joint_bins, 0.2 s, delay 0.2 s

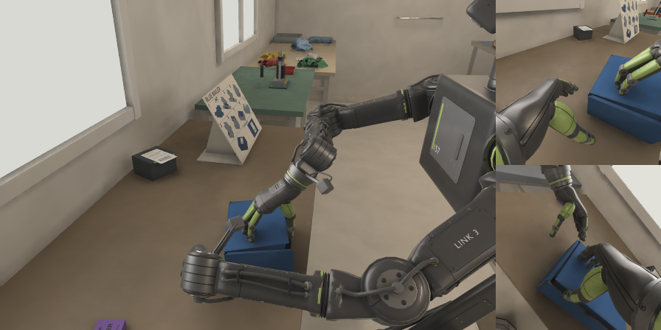R joints 71 11 -82 99 38 -83 70, 475 72 907, -1 1 -100, 96 27 0, 78, tips 17 3 125, 19 94 124, 3 98 124, -13 84 121, -28 87 109. L joints 57 27 -45 48 100 -73 -25, 582 155 865, -38 -48 -79, -79 62 0, 96, tips 15 12 123, 21 -106 124, 4 -106 126, -13 -107 122, -28 -105 102. Torso joints 415. Base. Camera 460 771 1435, 9 -89 -44, -99 -10 0

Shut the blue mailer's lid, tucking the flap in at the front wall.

129 128 130 132 129 124 130 255 128 117 126 128 133 127 128 133 128 128 133 128 128 131 126 127 129 128 132 128 129 130 255 128 128 128 128 128 128 128 128 128 128 128 128 128 128 128 128 128 128 128
